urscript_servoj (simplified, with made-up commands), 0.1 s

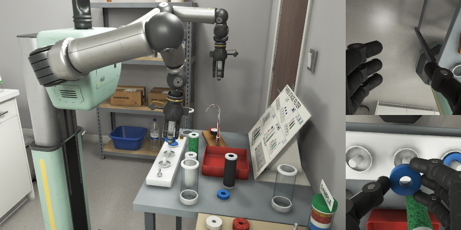R joints 108 8 -109 115 -65 14 99, 369 22 964, -10 1 -99, -13 99 3, 35, tips 0 -24 145, 23 16 145, 0 28 147, -23 18 145. L joints 139 55 -147 75 -83 29 -165, 523 549 1102, 0 -1 -100, 11 -99 1, 52, tips 0 36 145, 23 -33 147, 0 -34 146, -23 -34 146. Torso joints 763. Base. Camera 572 -973 1429, -18 92 -34, 98 19 0
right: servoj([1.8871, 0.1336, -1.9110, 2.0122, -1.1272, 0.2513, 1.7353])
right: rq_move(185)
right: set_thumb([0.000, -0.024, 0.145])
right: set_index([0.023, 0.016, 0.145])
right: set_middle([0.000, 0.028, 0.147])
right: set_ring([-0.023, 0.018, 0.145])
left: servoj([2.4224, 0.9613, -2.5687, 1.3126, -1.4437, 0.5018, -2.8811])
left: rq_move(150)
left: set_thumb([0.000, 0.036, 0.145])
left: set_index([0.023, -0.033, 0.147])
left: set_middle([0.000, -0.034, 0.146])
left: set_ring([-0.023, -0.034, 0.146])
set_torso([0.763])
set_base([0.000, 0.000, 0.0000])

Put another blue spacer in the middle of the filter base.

right: servoj([1.8539, 0.1135, -1.9457, 2.0075, -1.0918, 0.2057, 1.7690])
right: rq_move(215)
right: set_thumb([0.000, -0.019, 0.144])
right: set_index([0.023, 0.017, 0.145])
right: set_middle([0.000, 0.018, 0.145])
right: set_ring([-0.023, 0.020, 0.146])
left: servoj([2.4239, 0.9631, -2.5682, 1.3162, -1.4436, 0.4999, -2.8789])
left: set_index([0.023, -0.034, 0.147])
left: set_ring([-0.023, -0.033, 0.147])
set_base([0.000, 0.000, -0.0004])
